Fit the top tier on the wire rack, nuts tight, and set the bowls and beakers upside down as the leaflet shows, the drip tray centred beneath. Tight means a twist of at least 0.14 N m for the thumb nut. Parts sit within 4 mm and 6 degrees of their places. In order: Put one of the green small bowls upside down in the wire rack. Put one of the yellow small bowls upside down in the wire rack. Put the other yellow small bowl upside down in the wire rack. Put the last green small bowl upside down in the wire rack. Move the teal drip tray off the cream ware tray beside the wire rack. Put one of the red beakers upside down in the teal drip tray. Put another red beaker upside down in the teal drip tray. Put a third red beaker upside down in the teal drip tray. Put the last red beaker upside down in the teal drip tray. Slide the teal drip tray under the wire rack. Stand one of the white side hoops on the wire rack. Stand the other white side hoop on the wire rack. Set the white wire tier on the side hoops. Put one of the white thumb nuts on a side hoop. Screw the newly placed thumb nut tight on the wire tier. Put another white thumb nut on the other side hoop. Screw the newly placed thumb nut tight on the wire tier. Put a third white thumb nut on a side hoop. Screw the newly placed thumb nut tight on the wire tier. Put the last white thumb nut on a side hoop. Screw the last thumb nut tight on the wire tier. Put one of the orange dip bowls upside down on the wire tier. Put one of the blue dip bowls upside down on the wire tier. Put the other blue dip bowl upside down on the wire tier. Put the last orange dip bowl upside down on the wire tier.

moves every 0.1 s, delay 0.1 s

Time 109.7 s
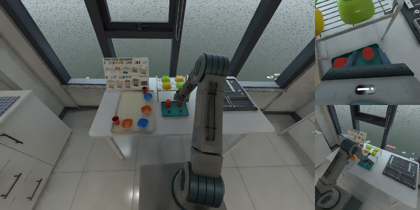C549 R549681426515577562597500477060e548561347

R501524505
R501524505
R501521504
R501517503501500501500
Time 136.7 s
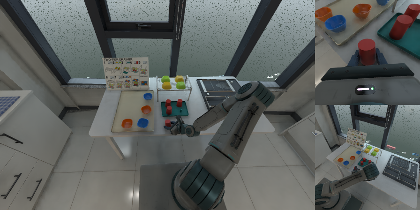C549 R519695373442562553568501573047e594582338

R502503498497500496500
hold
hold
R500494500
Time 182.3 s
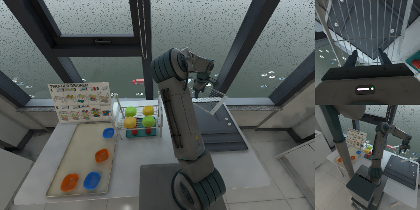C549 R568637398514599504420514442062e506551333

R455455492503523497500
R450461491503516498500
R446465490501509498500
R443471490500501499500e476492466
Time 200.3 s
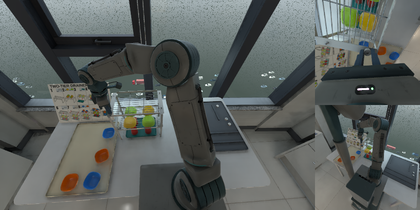C549 R437627353501600501516501401021e510537317

R499502499500562501500
R499502499500561501500
R500502499500561500500
R499502499500562500500
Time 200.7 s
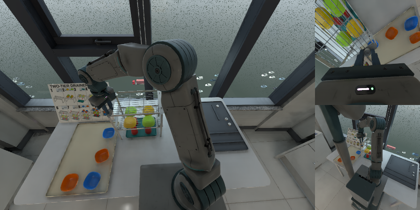C549 R437627353501600501425501434021e506536312

R499502499500562501500
R499502499500561501500
R499502499499561501500
R499502499500562501500
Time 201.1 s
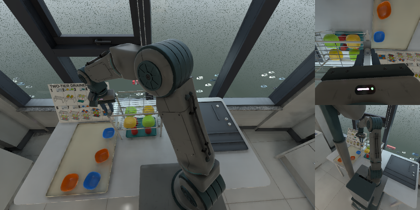C549 R437627353501600501402501517021e503535307

R499502499500562501500
R499502498500561501500
R499502498500561501500
R499502498500562501500e495499494
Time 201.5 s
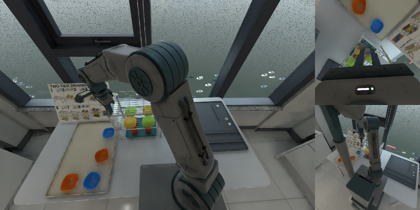C549 R437627353501600501452500588021e500535303

R499502498500562501500
R499502499500559501500
R499502499500544500500
R499502498500529500500
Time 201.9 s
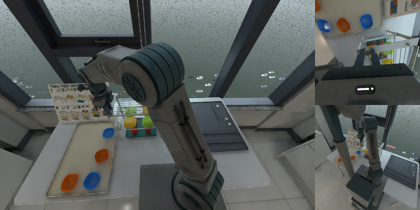C549 R437627353501600501529499596021e497535301

R499502498500522501500
R499502498500521501500
R499502498500520500500e490502490
R499502498500519500500e479504478
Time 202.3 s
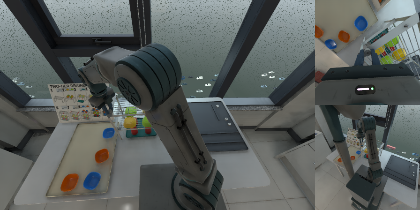C549 R437627353501600501554499584021e495535298

R499502498500513500500e481504479
hold
hold
hold
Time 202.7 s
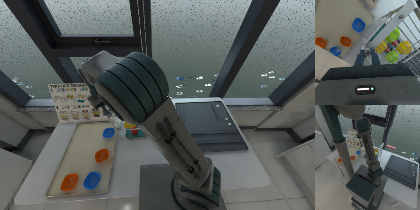C549 R437627353501600501566499575021e490536293

R499502499500501500510
R499502499500501500507
hold
hold
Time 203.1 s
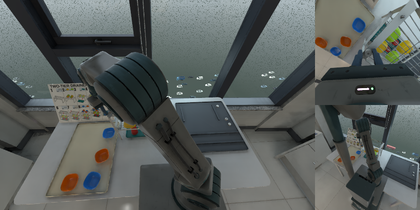C549 R437628353501600501566498575028e490536293

R501499500500498501500
R500499500499480500500
R500499500499456500500
R500500501499443500500
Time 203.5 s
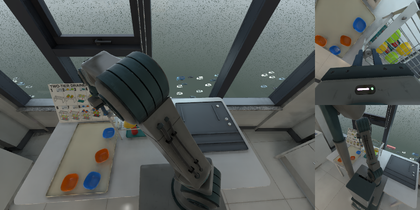C549 R437628353501600501540499592028e492535294

R501500500500440500500
R501500500500439500500
R500500500499439500500
R500500500499440500500
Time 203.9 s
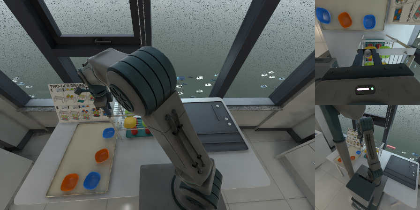C549 R437628353500600501464499593028e496535299

R500500500500440500500
R501499500500439500500
R501499500499439500500
R500500500499439500500
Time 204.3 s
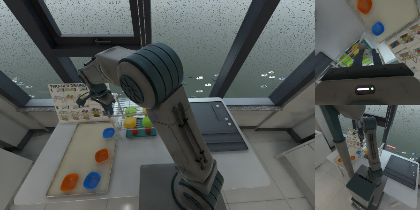C549 R437628353500600501402500519028e499534302

R500500500500439500500
R500500500500440500500
R501500500500440499500
R501500501500439499500
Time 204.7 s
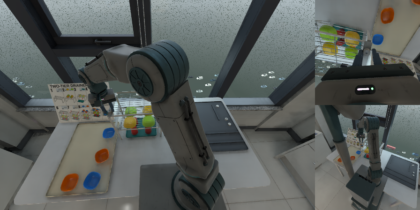C549 R437628353500600501424501436028e502535306

R500500500499439500500
R500500500499439500500
R500500500500439500500
R500500500500440500500
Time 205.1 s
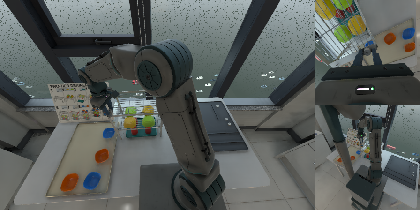C549 R437628353501600501492501400028e505535310

R501500500500440500500e506502508
R501500501500439500500
R500499500500439500500
R500499500499440500500
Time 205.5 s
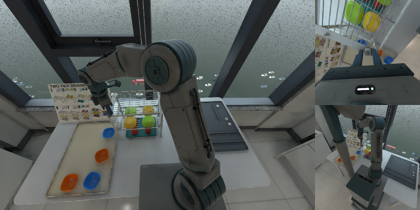C549 R437627353501600501580500440028e508536315

R501500500499440500500
R501500500500439500500
R500500500500439500500
R500500500500440500500
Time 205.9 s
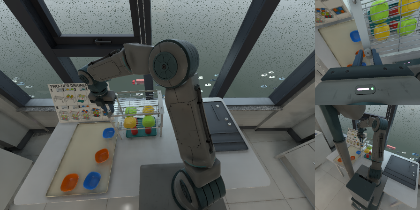C549 R437628353501600501599499514028e512539320

R500500501500441500500
R501500500500459501500
hold
R500500500500497500500
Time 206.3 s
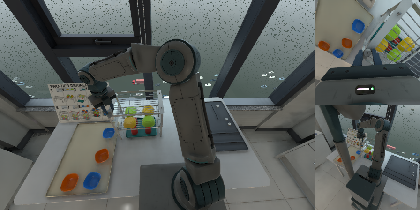C549 R437628353500600501567499575028e515541324

hold
R500500500500500500472
hold
hold
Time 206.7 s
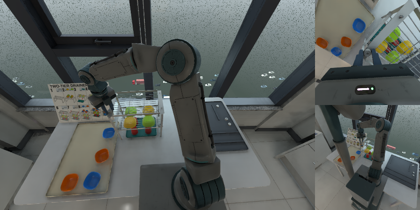C549 R437628353500600501566499575021e515541324

hold
R500500500500502500500
R500500500500520500500
R500500500500544500500
R500500500500557500500
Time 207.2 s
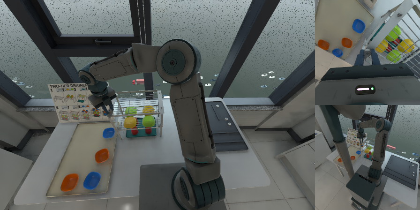C549 R437628353500600501586499551021e514539322

R500500499500560500500
R500500499499561500500
R499500499499561500500
R499500499500561500500
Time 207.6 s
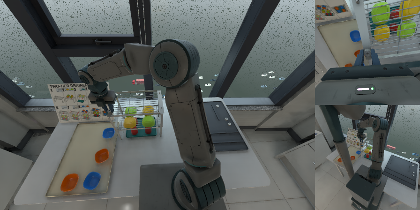C549 R437628353501600501594499465021e509537316

R499500499500561500500
R499500499500560501500
R499500500501560501500
R499500500501561501500
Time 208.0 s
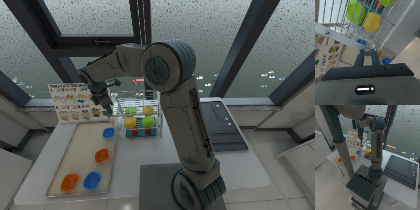C549 R437628353501600501531500405021e506536311

R499500500500561501500
R500501501500561500500
R500501501500561500500
R500501500500561500500
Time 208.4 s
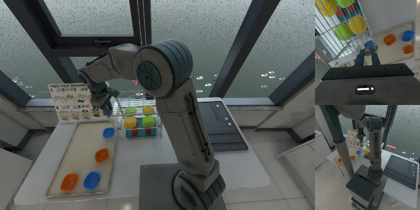C549 R437627353501600501454501411021e503535307

R500501500500560501500
R500501501500560501500
R500501501499561501500
R499501501499561501500
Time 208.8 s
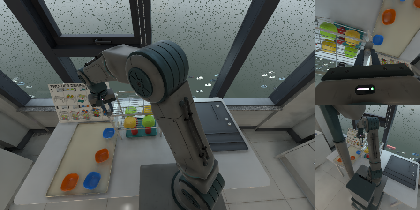C549 R437627353501600502402501480021e499535303

R499501500500561501500
R500501500501561500500
R500501500500561500500
R500501500500560501500
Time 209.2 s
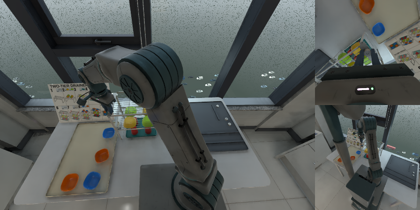C549 R437627353501600501431500573021e496535300

R500501500501560500500
R500501500500561500500
R500500499500561500500
R500500499501561500500
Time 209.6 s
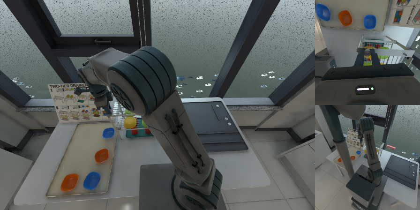C549 R437627353501600501514499599021e493535296

R500500499501559500500
R500500499500540500500
R500500499500517500500
hold
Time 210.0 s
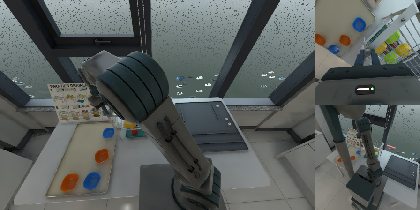C549 R437627353501600501566499575021e490536293

hold
R500500499500499501510
R500500499500499501507
R500500500500498500500
